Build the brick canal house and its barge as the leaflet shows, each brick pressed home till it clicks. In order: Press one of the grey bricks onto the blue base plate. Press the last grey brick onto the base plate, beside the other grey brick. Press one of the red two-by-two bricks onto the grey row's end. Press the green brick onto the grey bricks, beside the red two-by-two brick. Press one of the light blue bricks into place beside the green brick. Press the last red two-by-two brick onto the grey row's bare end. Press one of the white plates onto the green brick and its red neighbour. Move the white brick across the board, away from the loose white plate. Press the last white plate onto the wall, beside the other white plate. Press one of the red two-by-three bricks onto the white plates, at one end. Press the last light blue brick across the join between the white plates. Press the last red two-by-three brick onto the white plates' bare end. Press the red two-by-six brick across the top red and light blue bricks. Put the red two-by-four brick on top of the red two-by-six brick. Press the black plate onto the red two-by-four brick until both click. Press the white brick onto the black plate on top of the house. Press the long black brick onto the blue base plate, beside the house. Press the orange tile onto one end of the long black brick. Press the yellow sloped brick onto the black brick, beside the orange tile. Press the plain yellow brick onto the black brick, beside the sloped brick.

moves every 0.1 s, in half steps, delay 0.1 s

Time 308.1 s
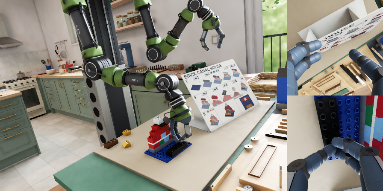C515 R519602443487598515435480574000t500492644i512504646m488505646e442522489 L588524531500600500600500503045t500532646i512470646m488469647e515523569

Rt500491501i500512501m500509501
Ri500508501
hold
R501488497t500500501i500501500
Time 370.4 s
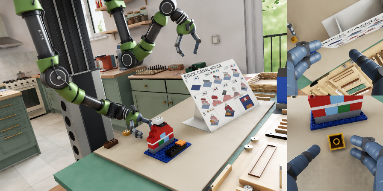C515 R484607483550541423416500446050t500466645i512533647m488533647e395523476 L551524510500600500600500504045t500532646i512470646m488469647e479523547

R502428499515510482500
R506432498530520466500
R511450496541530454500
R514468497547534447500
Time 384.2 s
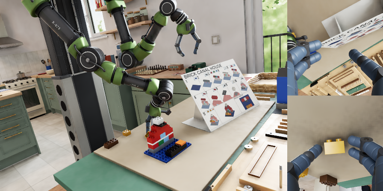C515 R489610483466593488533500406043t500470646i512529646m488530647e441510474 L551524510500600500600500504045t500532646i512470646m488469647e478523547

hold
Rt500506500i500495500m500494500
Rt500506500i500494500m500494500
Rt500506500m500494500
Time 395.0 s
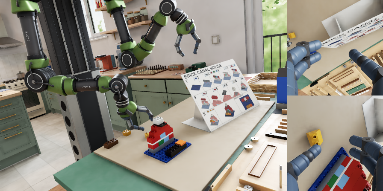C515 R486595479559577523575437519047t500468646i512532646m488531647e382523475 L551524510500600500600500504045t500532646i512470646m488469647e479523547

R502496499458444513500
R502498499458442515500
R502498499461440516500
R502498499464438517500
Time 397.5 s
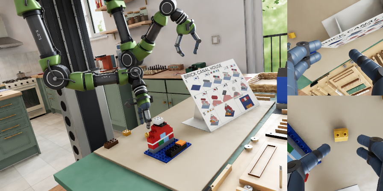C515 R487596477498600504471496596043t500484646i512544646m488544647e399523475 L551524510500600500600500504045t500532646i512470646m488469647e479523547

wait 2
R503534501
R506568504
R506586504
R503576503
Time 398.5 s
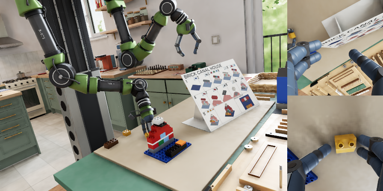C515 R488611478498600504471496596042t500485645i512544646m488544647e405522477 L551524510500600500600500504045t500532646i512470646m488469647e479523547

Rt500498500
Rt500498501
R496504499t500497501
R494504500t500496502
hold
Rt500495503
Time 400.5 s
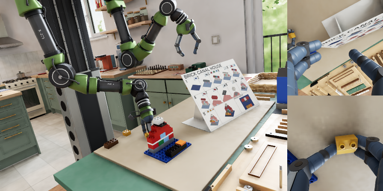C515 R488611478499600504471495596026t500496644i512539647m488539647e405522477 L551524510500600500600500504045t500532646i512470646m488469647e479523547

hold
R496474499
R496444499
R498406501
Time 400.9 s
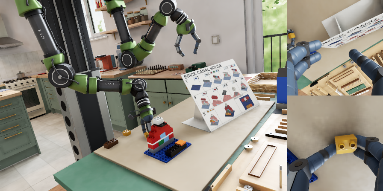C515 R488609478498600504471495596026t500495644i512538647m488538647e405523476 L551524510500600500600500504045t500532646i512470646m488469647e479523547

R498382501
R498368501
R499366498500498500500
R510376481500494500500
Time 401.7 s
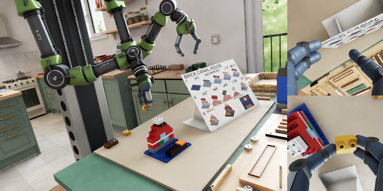C515 R493572470499600504464495593026t500495644i512538647m488538647e401523475 L551524510500600500600500504045t500532646i512470646m488469647e479523547

R570498386498476501500
R569500387499476498500
R569500387499476498500
R569500387499476498500
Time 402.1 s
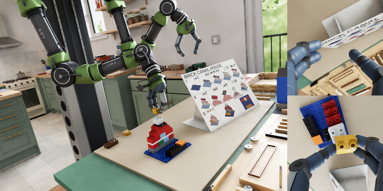C515 R506572450497600504451495587026t500495644i512538647m488538647e411521473 L551524510500600500600500504045t500532646i512470646m488469647e479523547

R570500386499474498500
R567508388499474498500
R560520399499476498500
R531554438497482499500
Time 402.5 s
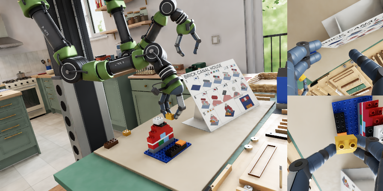C515 R518573430497600504438495578026t500495644i512538647m488538647e424518466 L551524510500600500600500504045t500532646i512470646m488469647e478523547

R499588485
R472614523
R459618540499498498500
R461604541
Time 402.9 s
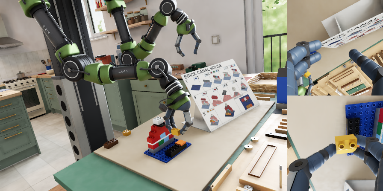C515 R519588427496600503433495574026t500495644i512538647m488538647e428516463 L551524510500600500600500504045t500532646i512470646m488469647e478523548

R470584534
R482550521
R491522510
hold
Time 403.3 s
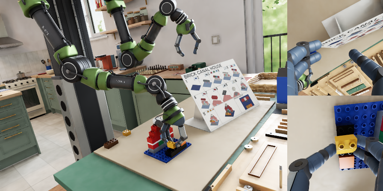C515 R514602432497600503433496574026t500495644i512538647m488538647e425517465 L551524510500600500600500504045t500532646i512470646m488469647e478523548

R496500501
hold
hold
hold
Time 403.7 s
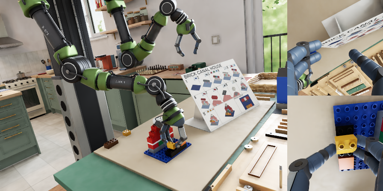C515 R514602432497600503433496574026t500495644i512538647m488538647e425517465 L551524510500600500600500504045t500532646i512470646m488469647e478523548

R497498499
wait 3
R505500507501500502500
R511500513503500503500
R514502516503502503500
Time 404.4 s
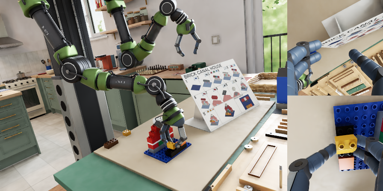C515 R514602432497600503433496574026t500495644i512538647m488538647e425517465 L551524510500600500600500504045t500532646i512470646m488469647e478523547

R513502514503502503500
R505504513
R501504510501500502500
R496506506
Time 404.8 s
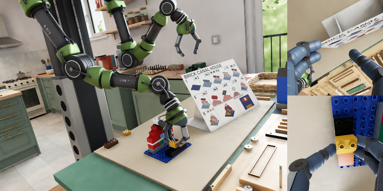C515 R517603435495600505434493575026t500495644i512538647m488538647e429516465 L551524510500600500600500504045t500532646i512470646m488469647e478523548

R497506503
hold
R503502501
R503502501
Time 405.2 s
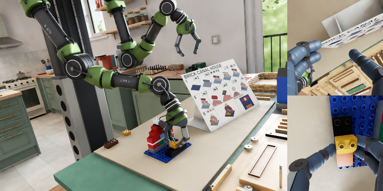C515 R516604435494600505434492574026t500495644i512538647m488538647e430515465 L551524510500600500600500504045t500532646i512470646m488469647e478523548

R503504501
hold
R496504501
R496506499
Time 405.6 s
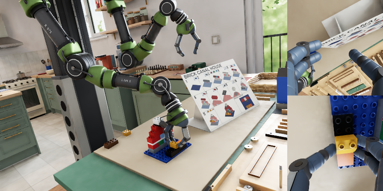C515 R517604435494600505434492574026t500496644i512538647m488538647e431515465 L551524510500600500600500504045t500532646i512470646m488469647e478523548

R496508499
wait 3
R496502501
R496498501
R496498499
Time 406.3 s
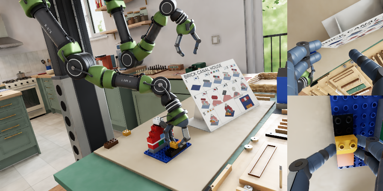C515 R517604435494600505434492574026t500496644i512538647m488538647e431515465 L551524510500600500600500504045t500532646i512470646m488469647e479523547

hold
R494498500
hold
R496500501
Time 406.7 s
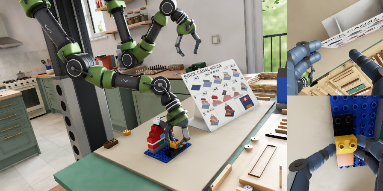C515 R517604435494600505434492574026t500495644i512538647m488538647e430515465 L551524510500600500600500504045t500532646i512470646m488469647e478523547

R499500503
R501500502
hold
R500500500
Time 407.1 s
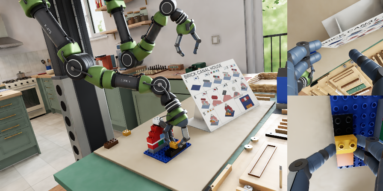C515 R517604435494600505434492574026t500495644i512538647m488538647e430515465 L551524510500600500600500504045t500532646i512470646m488469647e478523547

R499500498
hold
R497500499
hold
R496502501
hold
R498504501
R498506501
R498508501
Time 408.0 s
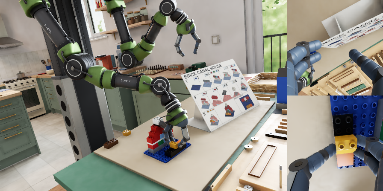C515 R517604435494600505434492574026t500495644i512538647m488538647e430515465 L551524510500600500600500504045t500532646i512470646m488469647e478523547

hold
hold
hold
Rt500485502i500508500m500508500
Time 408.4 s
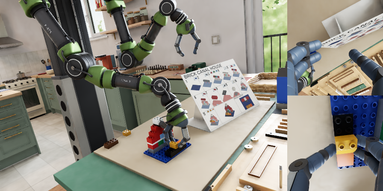C515 R517604435494600505434492574026t500496644i512538647m488538647e431515465 L551524510500600500600500504045t500532646i512470646m488469647e478523547

Rt500486502i500513500m500513500
Rt500487501i500517499m500517499
Rt500492501i500507500m500507500
Rt500499500i500497500m500497500
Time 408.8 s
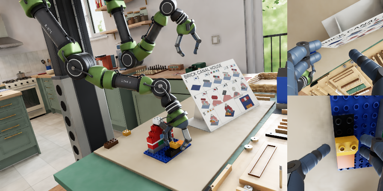C515 R517606435494600505434492574052t500483645i512551647m488551647e431515465 L551524510500600500600500504045t500532646i512470646m488469647e479523547

Rt500502500i500493500m500493500
Ri500494500m500494500
hold
Rt500501500
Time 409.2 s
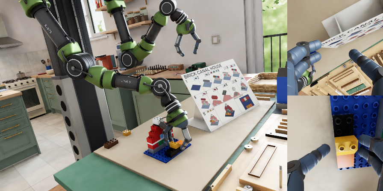C515 R517605435494600505434492574045t500484645i512545647m488545647e431515465 L551524510500600500600500504045t500532646i512470646m488469647e478523548

hold
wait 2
R498466501509500507500
R499440498515500514500
R502440499515500512500
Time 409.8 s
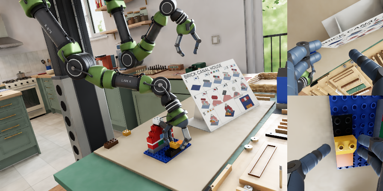C515 R517603436492599507434489574044t500484645i512545647m488545647e431515465 L551524510500600500600500504045t500532646i512470646m488469647e478523547

hold
R496490501
hold
hold
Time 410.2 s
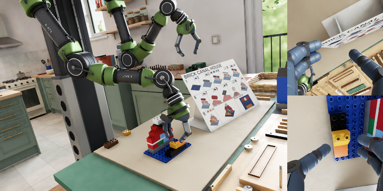C515 R517597435488598512434483573044t500484645i512545647m488545647e432514463 L551524510500600500600500504045t500532646i512470646m488469647e478523548

Rt500509500i500491500m500491500
Rt500510499i500487501m500487501
Ri500489502m500489502
Ri500489501m500489501
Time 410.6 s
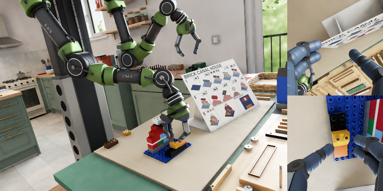C515 R517597435488598512434483573028t500492645i512536647m488536647e432514463 L551524510500600500600500504045t500532646i512470646m488469647e478523548

Ri500489501m500488501
Ri500487500m500487500
Ri500487499m500487499
Ri500487498m500487498
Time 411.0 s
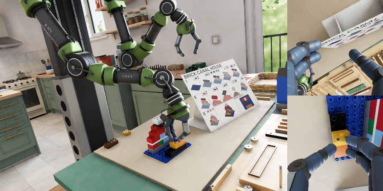C515 R517597435488598512434483573013t500494644i512524649m488523649e432514463 L551524510500600500600500504045t500532646i512470646m488469647e478523548

Ri500487498m500487498
Ri500488498m500488498
hold
Rm500496499
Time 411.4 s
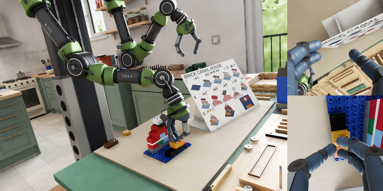C515 R517597435488598512434483573000t500494644i512509646m488509646e432514463 L551524510500600500600500504045t500532646i512470646m488469647e478523548

hold
R499498503t500501501i500498501m500497501
R499500509t500501500i500499500m500499500
R500500517t500509496i500493497m500493497
R498500524t500518490i500486493m500486493
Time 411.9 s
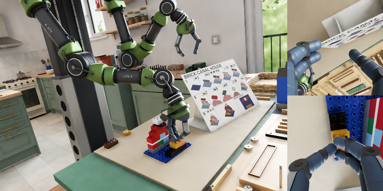C515 R517597436488598512434483573000t500494645i512505646m488505646e432514464 L551524510500600500600500504045t500532646i512470646m488469647e478523548

R498500524t500522487i500482491m500482491
R498502518t500514492i500488494m500488494
R499504509t500507496i500493497m500493497
R499510503t500501500i500499500m500499500
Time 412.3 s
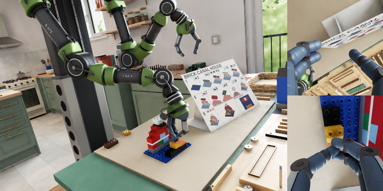C515 R517598440488598512434483573000t500499643i512502645m488502645e431515465 L551524510500600500600500504045t500532646i512470646m488469647e478523548

R498516501t500497501i500502501m500502501
R497520499
R496522501i500501500
R494526502
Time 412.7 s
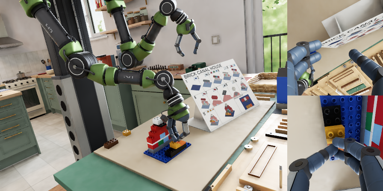C515 R517600440488599512434483574000t500496644i512504645m488504646e432514465 L551524510500600500600500504045t500532646i512470646m488469647e478523548

R494528502
R494526502
R496522501
R496514501
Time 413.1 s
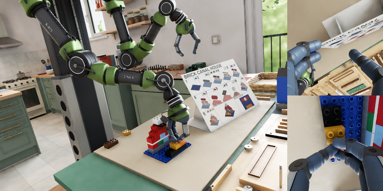C515 R517601440487599511435483574000t500496643i512505643m488504646e434513465 L550524511500600500600500504045t500532646i512470646m488469647e478522547

R496504499
R497490499m500499500
R496478499
R496478501i500500501
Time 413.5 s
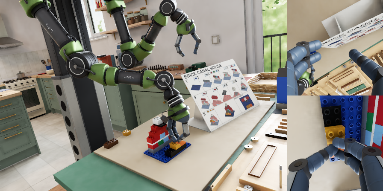C515 R517600440487598512435482574000t500495644i512505645m488504646e433514465 L551524510500600500600500504045t500532646i512470646m488469647e479523547

R494482502t500501500
Ri500499500
hold
Rt500501500
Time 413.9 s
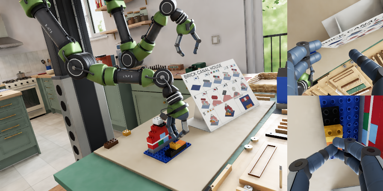C515 R517598440488598512434483573000t500495644i512505646m488504646e431515465 L551524510500600500600500504045t500532646i512470646m488469647e478523548

hold
hold
R500500500
hold
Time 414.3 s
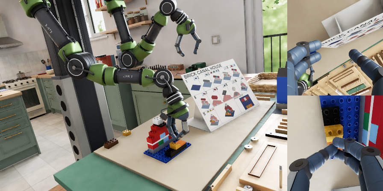C515 R517598440488598512434483573000t500495644i512505646m488504646e431515465 L551524510500600500600500504045t500532646i512470646m488469647e478523547

hold
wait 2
Rt500499500i500500501m500500499
Rt500495501i500504501m500505500
Rt500490501i500509500m500509500
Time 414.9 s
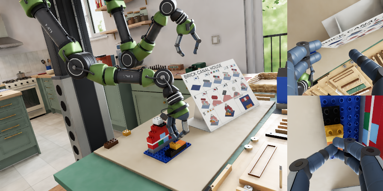C515 R517598440488598512434483573000t500495644i512505646m488504646e432514465 L551524510500600500600500504045t500532646i512470646m488469647e478523548

Rt500490501i500510500m500510501
hold
hold
Rm500502500
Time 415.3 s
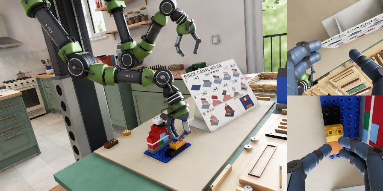C515 R517598440488598512434483573012t500485645i512514646m488514647e432514465 L551524510500600500600500504045t500532646i512470646m488469647e478523548

Rt500499500
R498494501
R498488501
R502474495
R508456487
